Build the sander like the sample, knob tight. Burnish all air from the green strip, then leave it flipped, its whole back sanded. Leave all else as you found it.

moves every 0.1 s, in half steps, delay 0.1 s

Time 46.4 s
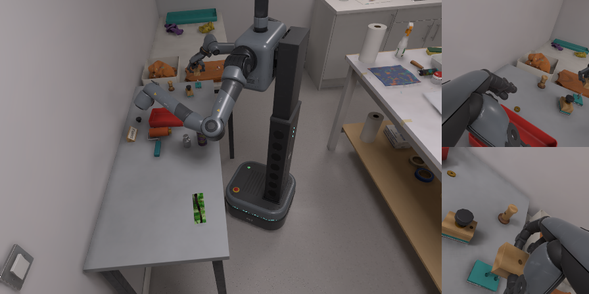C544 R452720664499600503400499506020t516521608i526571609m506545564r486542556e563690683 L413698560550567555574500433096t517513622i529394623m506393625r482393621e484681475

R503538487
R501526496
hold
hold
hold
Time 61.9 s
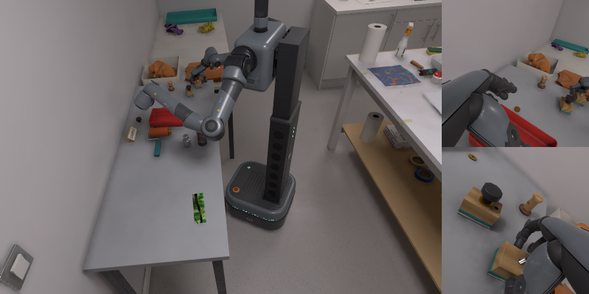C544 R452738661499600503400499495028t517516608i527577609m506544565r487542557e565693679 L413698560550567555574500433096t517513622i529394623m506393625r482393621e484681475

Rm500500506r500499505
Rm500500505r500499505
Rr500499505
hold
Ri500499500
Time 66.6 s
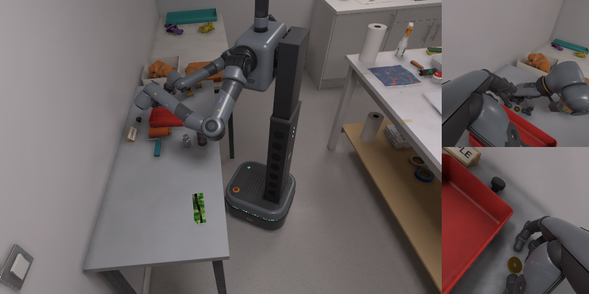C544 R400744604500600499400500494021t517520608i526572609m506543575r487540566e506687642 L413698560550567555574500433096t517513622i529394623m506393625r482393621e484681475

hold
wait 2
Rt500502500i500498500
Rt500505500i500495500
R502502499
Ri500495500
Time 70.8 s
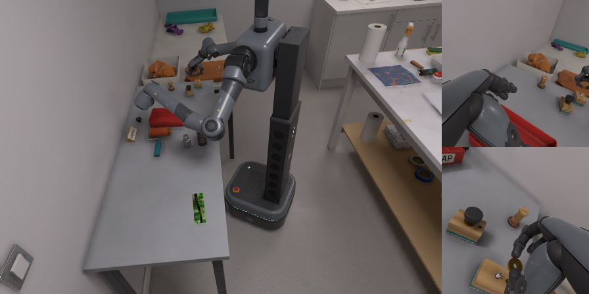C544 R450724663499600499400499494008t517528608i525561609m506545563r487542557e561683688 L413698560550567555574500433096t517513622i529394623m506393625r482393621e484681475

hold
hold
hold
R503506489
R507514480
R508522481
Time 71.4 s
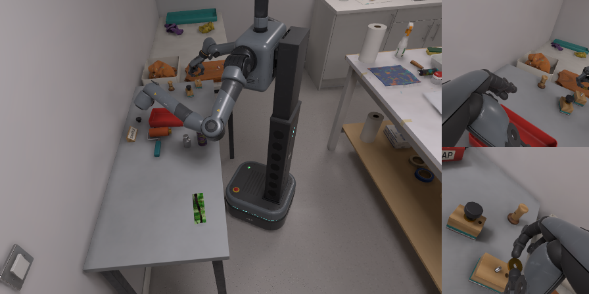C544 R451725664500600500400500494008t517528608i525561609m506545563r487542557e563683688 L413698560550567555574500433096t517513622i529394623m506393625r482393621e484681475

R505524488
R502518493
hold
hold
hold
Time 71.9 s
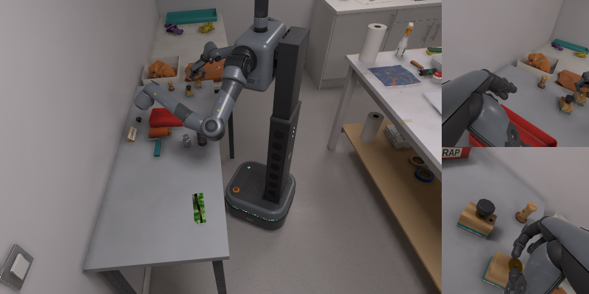C544 R452730661500600499400500494008t517528608i525561609m506545563r487542557e564686686 L413698560550567555574500433096t517513622i529394623m506393625r482393621e484681475

R499500502
R497504505
R497506505
R497508503
R498510501
R502510499
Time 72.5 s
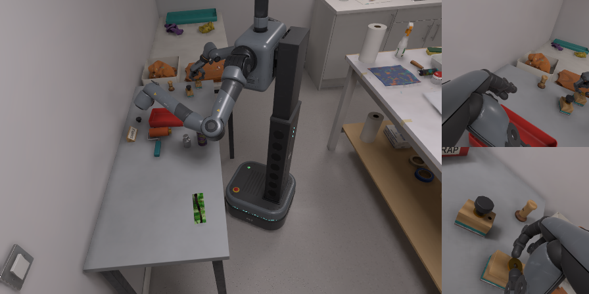C544 R452731662500600500400500494008t517528608i525561609m506545563r487542557e563686686 L413698560550567555574500433096t517513622i529394623m506393625r482393621e484681475

R504510499
R502510499
R500510500
R500510500
R500508500
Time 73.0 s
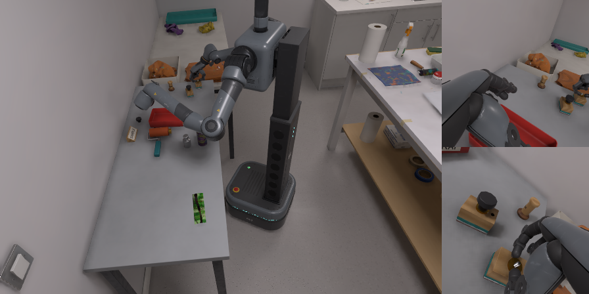C544 R452734661499600500400499494008t517529608i525561609m506545563r487542557e564687685 L413698560550567555574500433096t517513622i529394623m506393625r482393621e484681475

R500500500
hold
hold
hold
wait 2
Rt502503499i500495498r500501500
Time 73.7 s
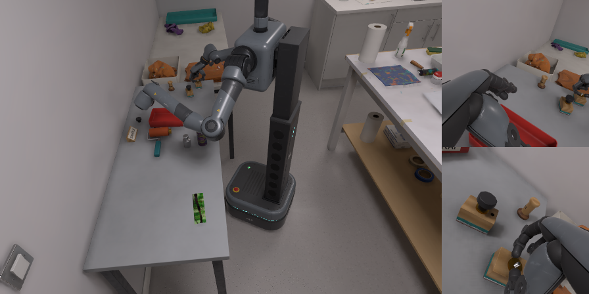C544 R452734661500600500400500494008t517529608i525561609m506545563r487542557e564687685 L413698560550567555574500433096t517513622i529394623m506393625r482393621e484681475

Rt501501500i500499500r500501500
Rt500499500i500501500r500499500
Rt499498500i500502500r500499500
Rt499497500i500503500
Rt500495500i501507500m500499503r500499503
Rt500494501i501509500m500500506r500499505
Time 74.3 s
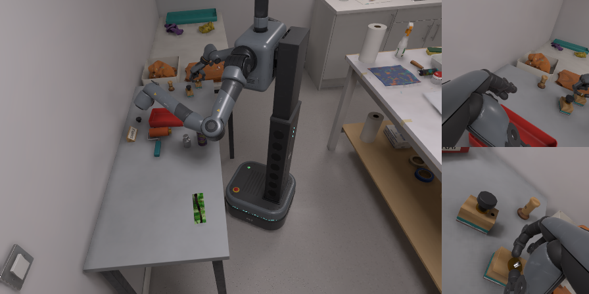C544 R452734661500600500400500494010t517527608i525562609m506545563r487542557e564687685 L413698560550567555574500433096t517513622i529394623m506393625r482393621e484681475

Rt501496500m500501507r500499505
Rm500500506r500499506
Ri500501500m500500505r500500505
Rm500499504r500500504
Rm500500503
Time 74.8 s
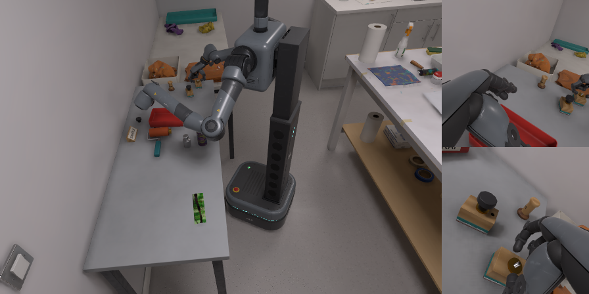C544 R452734661500600500400500494020t517521608i526571609m506544572r487540564e564687685 L413698560550567555574500433096t517513622i529394623m506393625r482393621e484681475

Rr500500501
Rm500500501
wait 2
Lr500502501
Lr502525501
Lr505554485
Lr505560459
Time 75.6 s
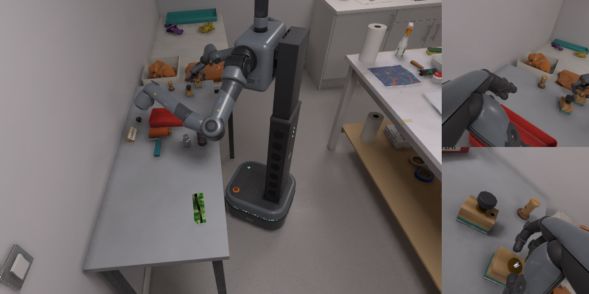C544 R452734661500600500400500494020t517521608i526571609m506544575r487540566e564687685 L413698560550567555574500433096t517513622i529394623m506393625r483408623e484681475

Lr503540447
hold
hold
Lr500500494
R502498499 Lr500500498
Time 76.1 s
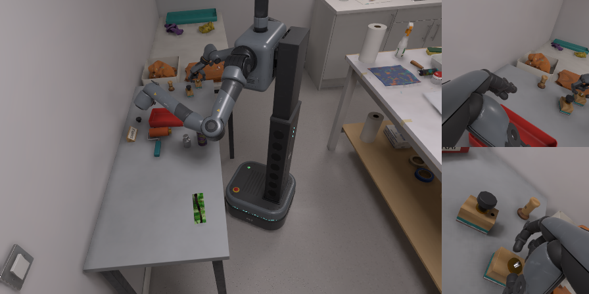C544 R452734661500600500400500494020t517521608i526571609m506544575r487540566e564687685 L413698560550567555574500433096t517513622i529394623m506393625r487460569e484681475

R502492499
R500486500
R500476500
R500468500
R500472500
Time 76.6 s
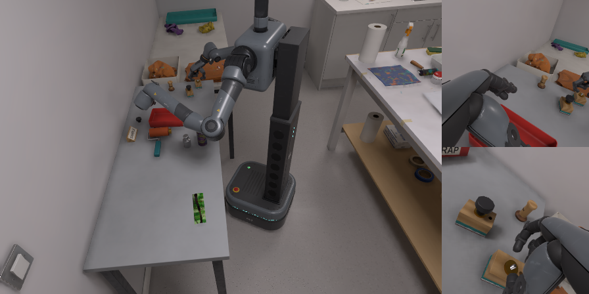C544 R452730661500600500400500494020t517521608i526571609m506544575r487540566e564686686 L413698560550567555574500433096t517513622i529394623m506393625r487460567e484681475

R501484502
R500492500
hold
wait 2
Rt500500501i500501502m500500501
Rt499494508i501509510m500502513
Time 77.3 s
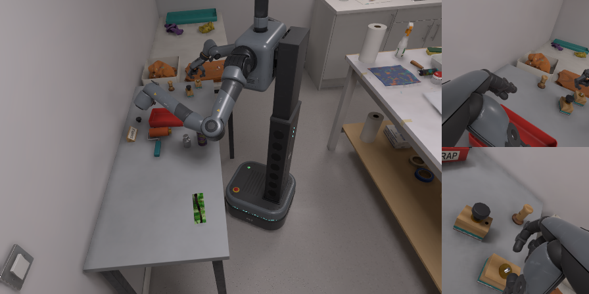C544 R452727661500600500400500494020t517521608i526572610m506544575r487540566e563685687 L413698560550567555574500433096t517513622i529394623m506393625r487460567e484681475

Rt499481515i502522515m500513534
Rt500472513i502530511m500543546
Rt501473506i502524504m500554535
Rm500548516
Rt500493499i500504499m500527502
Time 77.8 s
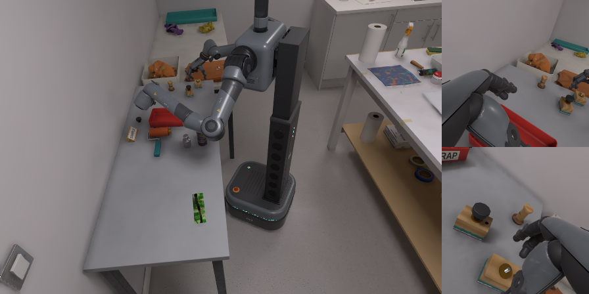C544 R452727661500600500400500494087t517492623i529604624m506588624r487540566e563685687 L413698560550567555574500433096t517513622i529394623m506393625r487460567e484681475

Rt500497500m500513500
hold
Rt500499500m500502500
Rt500501500i500500501 Lt500499500m500501500
R501500502498500501500t500506502i499495501m500494500 L496502501498500501500t500494502i499506501m500506500
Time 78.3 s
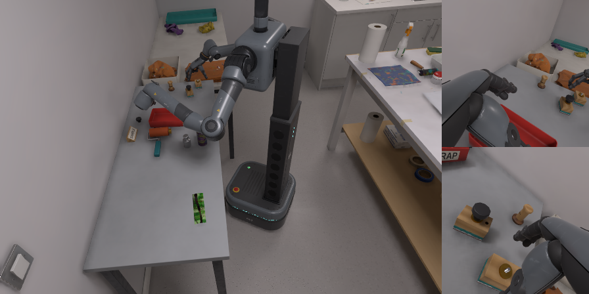C544 R452727661500600499400500494096t517488622i529604624m506607625r487540566e563685687 L413698560550567555574500433096t517513622i529394623m506393625r487460567e484681475

R499498504494498500500t500511502i499489501m500488500 L490504503497500503500t500489502i499511501m500512500
R499498511485498500500t500513501i499487500m500488500 L479508506492500508500t500486502i499511501m500512500
R496496518479498497500t500513500i499490500m500489500 L468512511487500514500t500489500i499512500m500512500
R498498523472496497500t500509500i499491500m500488500 L458518513482500517500t500491499i499512500m500512500
R496496526466494496500i500496500m500489500 L448524516478500520500t500491499i499511500m500512500
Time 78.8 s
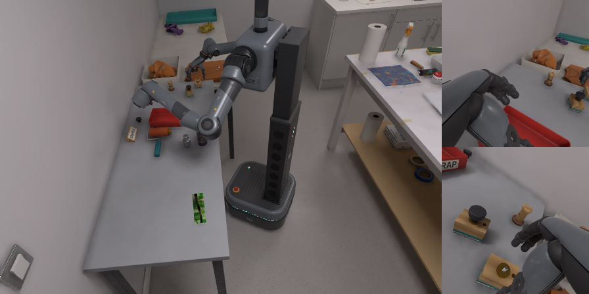C544 R452726664501599484400500492069t517504624i527588625m506591625r487540566e564682689 L406701562543576548574500433069t517497624i527412625m506410625r487460567e479679477

R496494526464494497500t499506500i500497500m500495500 L442524517476498521500t500488500i499511500m500512500
R495494528464496497500i500497500m500497500 L442524517476498521500t500495500i500501500m500501500
R496496526464496495500 L442526517475498523500t500486499i500505499m500505499r500500498
R496496524466496495500t500501500i500499500m500498500 L442526517475500523500t500498500i500503500m500503500r500500499
R496496524466494495500t501507500i500497500m500495499r500500499 L442526517477500523500t500501500i500501500m500502500
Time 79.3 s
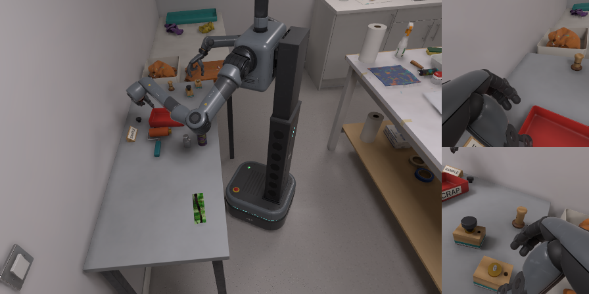C544 R451724669505590456401500488057t516510624i527584625m506584625r487540566e562680690 L391708565529591531575499433047t517483623i527420624m506420624r487460566e469677482

R496496524464494495500t500502500i500499500m500498500r500500501 L442526517477500523500t500492499i500506500m500505499r500500499
R496496524464496495500t501507499i500496499m500497499r500500499 L443528519477498523500t500501500i500501500m500501500r500500501
R496498524465496493500t500497500i500501500m500502501r500500501 L443528519475498523500t500493500i500504500m500504500r500500499
R496498524467494494500i500501500m500502500 L449526518479500522500t500504501i500498500m500499501r500500501
R495498520470496495500 L454522514482500519500i500499500
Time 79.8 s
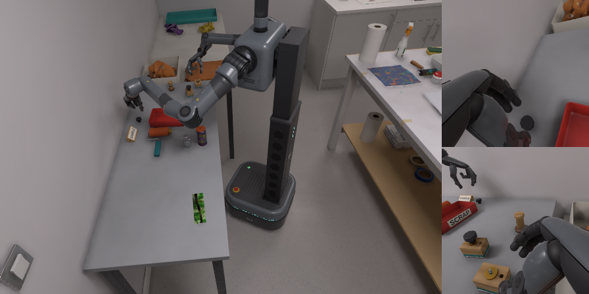C544 R449722676513568428402500482053t517512624i527582625m506582625r487540567e551682688 L374716570508599508575500433039t517480623i526425625m506424624r487460566e458676494

R498498515476498496500 L468518511485498514500
R500498508484498496500 L479510506490498509500
R501498504493498498500 L490504503495500505500
hold
R500500500500500500500 L500500500
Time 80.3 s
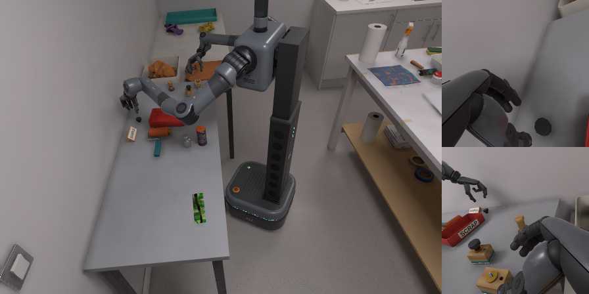C544 R449722678515558420402500481055t517511624i527582625m506583624r487540567e545682687 L368719571500600500575500434044t517484624i526423625m506423625r487460566e455676498

hold
R500500500
L502504501
L507512502
L512526507
L518540512
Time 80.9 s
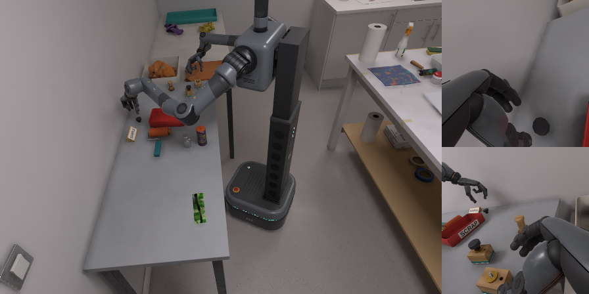C544 R449722678515558420402500481055t517511624i527582625m506583624r487540567e545682687 L369721571500600500575500434044t517484624i526423625m506423625r487460566e456677498

L515550511
L510550506
L505540503
L502530501
L500516500
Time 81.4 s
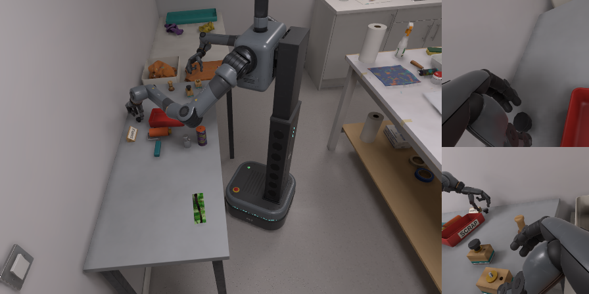C544 R449722678515558420402500481055t517511624i527582625m506583624r487540567e545682687 L372732574500600500575500434044t517484624i526423625m506423625r487460566e458681500

L499506498
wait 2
Lt500498500m500501500
Lt500494500i500505500m500505500
hold
Lt500494500i500505500m500505500
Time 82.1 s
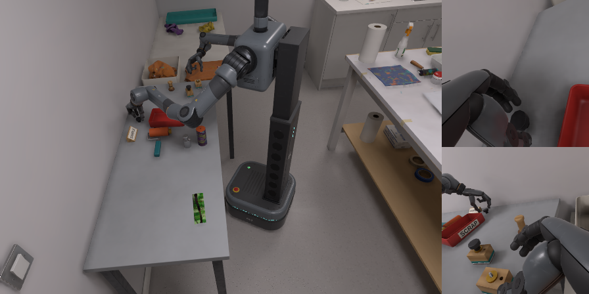C544 R449722678515558420402500481055t517511624i527582625m506583624r487540567e545682687 L371734573500600500575500434041t517482624i526424625m506424625r487460566e459682500

Lt500495500i500505500m500505500
Lt500495500i500505500m500505500
Lt500495500i500505500m500505500
Lt500495500i500505500m500505500
Lt500495500i500505500m500505500
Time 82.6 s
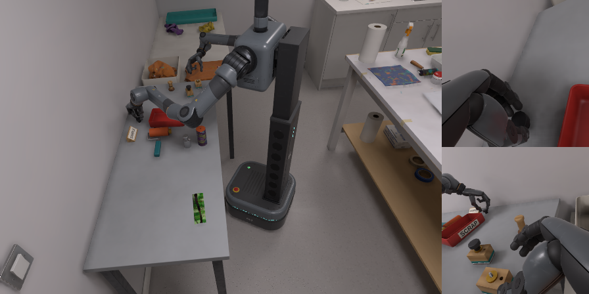C544 R449722678515558420402500481055t517511624i527582625m506583624r487540567e545682687 L371734573500600500575500434024t517473624i525433625m506433625r487460566e459682500

Lt500494500i500505500m500505500
Lt500494500i500505500m500503500
Lt500494499i500505500m500500499
Lt500493499i500505500
Lt500499499i499505500
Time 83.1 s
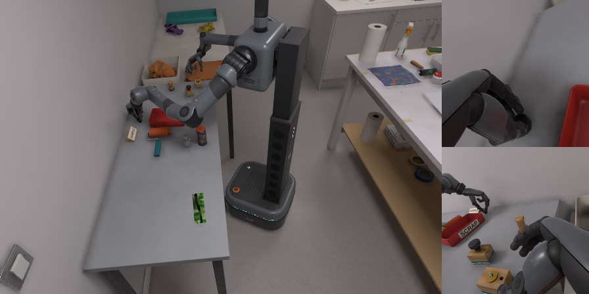C544 R449722678515558420402500481055t517511624i527582625m506583624r487540567e545682687 L371734573500600500575500434013t517468624i525440625m506436625r487460566e459682500

Lt500497499i500502499m500502499
Lt501493498i500503498m500504499r500500499
Lt501488497i500504498m500506499r500500497
Lt501487496i500505498m500506498
Lr500500497
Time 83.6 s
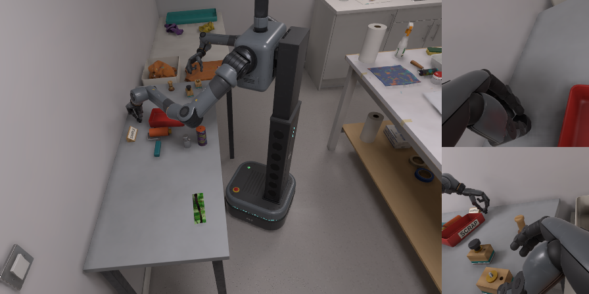C544 R449722678515558420402500481055t517511624i527582625m506583624r487540567e545682687 L371734573500600500575500434012t516467624i525441625m506436625r487459565e459682500

Lr500500497
hold
Lr500500497
Lt501493498i500498501m500506498r500500499
Lt501505500i501488502m500498499r500500502
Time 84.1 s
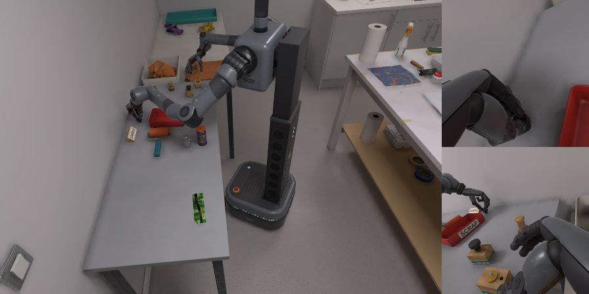C544 R449722678515558420402500481055t517511624i527582625m506583624r487540567e545682687 L372733573500600500575500434008t516465623i524446623m506434625r487459560e459682500

Lt501517500i502480502m500491499r500500506
Lt500520501i501484501m500488500r500500506
Lt500517500i501485500m500490500
Lt500508500i501493500
hold
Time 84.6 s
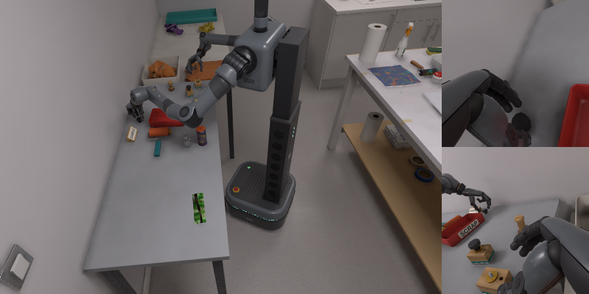C544 R449722678515558420402500481055t517511624i527582625m506583624r487540567e545682687 L371734573500600500575500434044t517484624i526424625m506423625r487460567e459682500

hold
hold
hold
Lt500499500
hold
L500498500
hold
L500498500
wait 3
L499506498
L497512497
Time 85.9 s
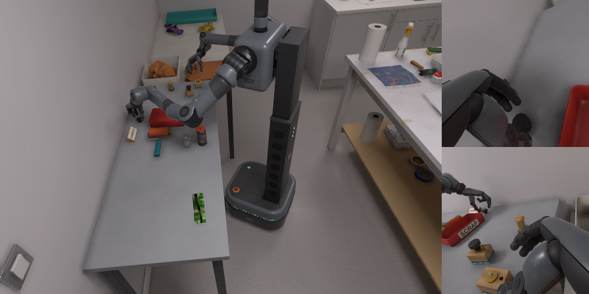C544 R449722678515558420402500481055t517511624i527582625m506583624r487540567e545682687 L371734573500600500575500434046t517484624i526422625m506422625r487459567e459682500

L497516497
L499514498
L500510500
hold
hold
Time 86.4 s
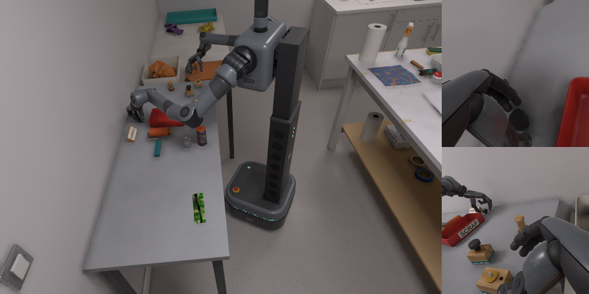C544 R449722678515558420402500481055t517511624i527582625m506583624r487540567e545682687 L371737573500600500575500434046t517484624i526422625m506422625r487459567e459683501

hold
Lt500495500i499505500m500505500
hold
Lt500495500i499506500m500505500
Lt500496500i499506500m500505500
Lt500496500i499506500m500505500
Lt500496500i499506500m500505500
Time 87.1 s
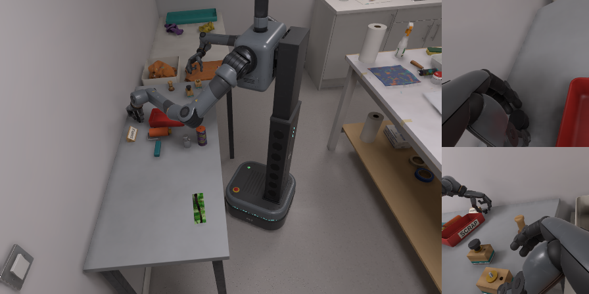C544 R449722678515558420402500481055t517511624i527582625m506583624r487540567e545682687 L371737573500600500575500434034t517479624i526429625m506428625r487459567e459683501

Lt500496500i499506500m500505500
Lt500501500i500502500m500505500
Lt500501500m500505500
Lt500496499i500504499m500501499
Lt501490498i500506498m500501499r500500499
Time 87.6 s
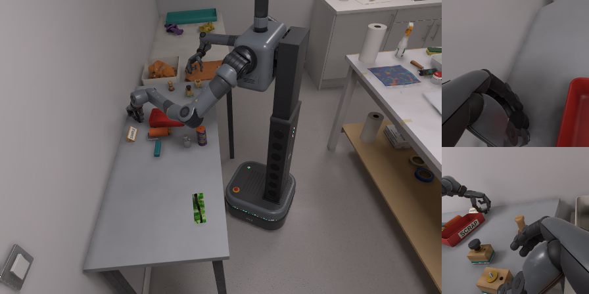C544 R449722678515558420402500481055t517511624i527582625m506583624r487540567e545682687 L371737573500600500575500434028t517479624i525434625m506435625r487459567e459683501

Lt501489498r500500497
Lm500502499
Lm500503499r500500497
Lr500500497
Li499506499r500500497
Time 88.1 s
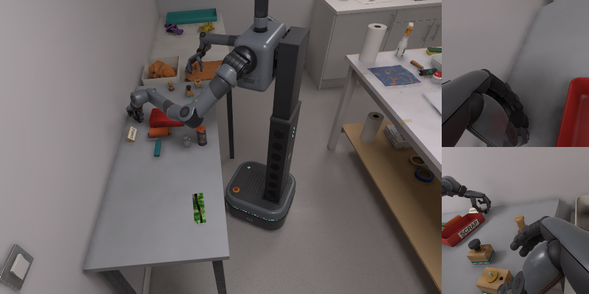C544 R449722678515558420402500481055t517511624i527582625m506583624r487540567e545682687 L371737573500600500575500434026t517476623i525435625m506434624r487459564e459683501

Lr500500497
L500492500t501490498r500500497
L502480499
R501502498 L508464508500498500500r500499497
R501504496 L523448523500496500500
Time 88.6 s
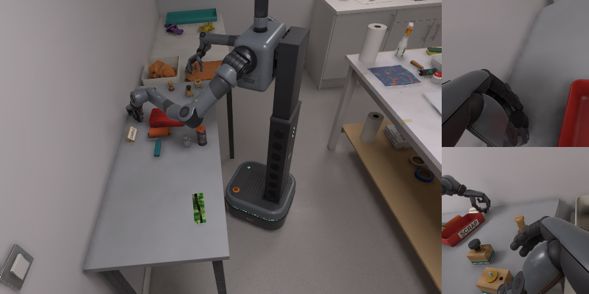C544 R449722678515558420402500481055t517511624i527582625m506583624r487540567e545682687 L371735573500600500575500434025t516476623i525435625m506434624r487459559e459682500

R501504496 L537438538500494500500t501490498i499507498m500504499
R503506495 L551436553500492500500t501489498r500499499
R502508493 L560440563500488500500
R502510491 L563446568500488500500t502488498
R501510489 L566456572500488500500r500499500
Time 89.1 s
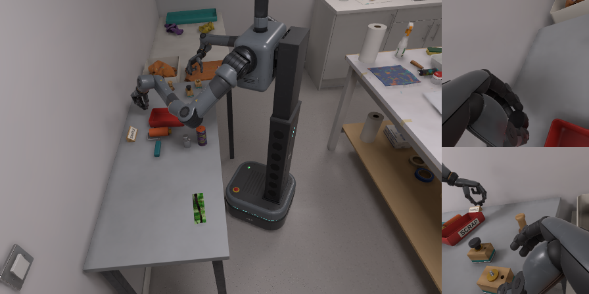C544 R449723676515558420402500481055t517511624i527582625m506583624r487540567e546683686 L382720584500600500579500439025t516476623i525435625m506434625r487458557e459682500

R501512489 L569468575499488498500
R501514489 L570480577499486498500e493514543
R503516487 L572490578500486500500
R502516485500502500500 L574496576500488500500
R502518485 L574500578500488500500
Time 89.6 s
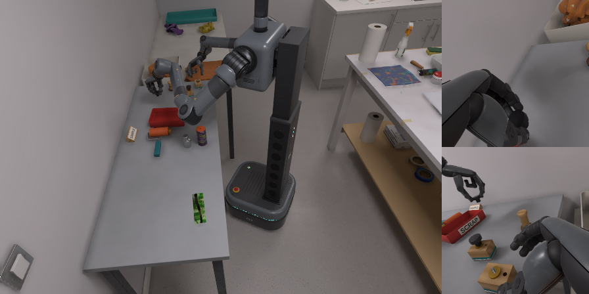C544 R450727673515558420402500481055t517511624i527582625m506583624r487540567e547685685 L400712604500600500586500450025t517476624i525435625m506434625r486457557e457687511

R502516485 L572500578500486500500
R502516485 L572502578499486498500
R503516487 L574502578499488498500
R503514487 L574502578502488499500
R503512489 L574504576500486500500e512504577
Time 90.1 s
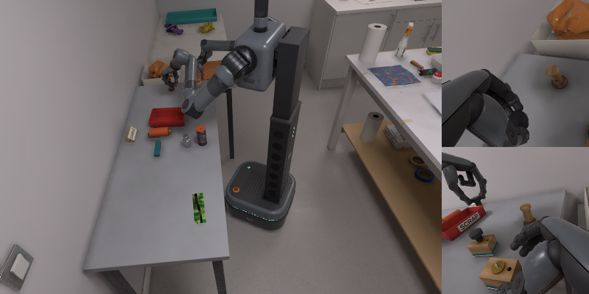C544 R450731669515558420402500482055t517511624i527582625m506583624r487540567e548687683 L420712625500600500592500461025t517476624i525435625m506434625r486457557e459692530

R501510489 L572506576500486500500e512500579
R502510491 L572510578500488500500e517496580
R502508493 L572512578500488500500e508480577
R500506494 L571514573502488499500e496464571
R500506494499502498500 L565516566502488499500e492460566
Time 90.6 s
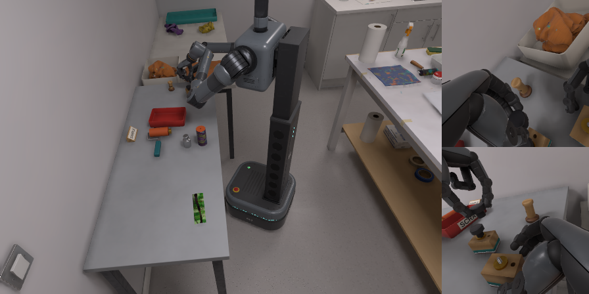C544 R451734667515558420402500482055t517511624i527582625m506583624r487540567e549689682 L440714646500600500596500472025t517476624i525435625m506434625r486457557e462691552

R501504496 L549514551500490500500e500468556
R501502498500500500500 L532508535500494500500e508482539
L517504518
L508502506
L502500499501500498500
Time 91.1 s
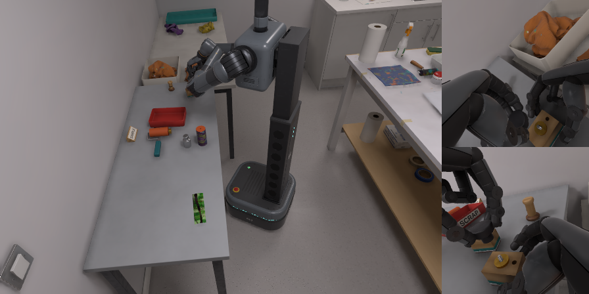C544 R451735666515557419402500482055t517511624i527582625m506583624r487540567e549689682 L451717659499600500598501480025t517476624i525435625m506434625r486457557e462684564

hold
hold
L503502503
L506508509
L512516513
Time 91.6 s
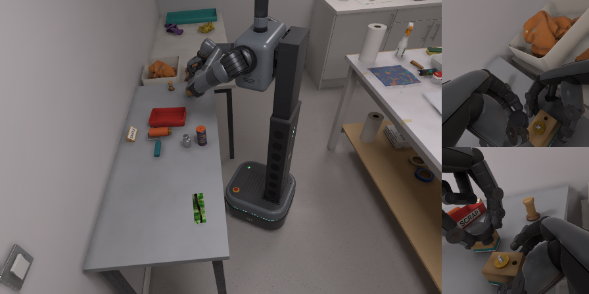C544 R451735666515557419402500482055t517511624i527582625m506583624r487540567e549689682 L452718659500600500598500480025t517476624i525435625m506434625r486457557e463684565

L512522513
L508520508
L503516503
L500508500
hold
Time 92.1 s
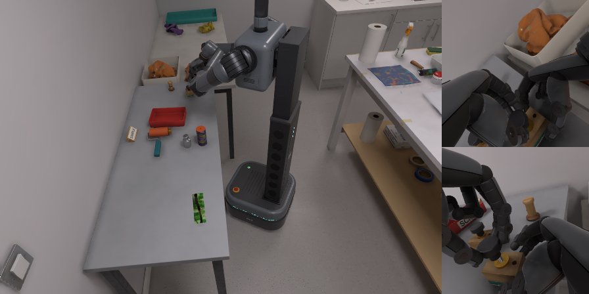C544 R451735666515557419402500482055t517511624i527582625m506583624r487540567e549689682 L454722662500600500598500480025t517476624i525435625m506434625r486457557e465685566

hold
L499502498
L499504498
L497506497
L495506497501500502500
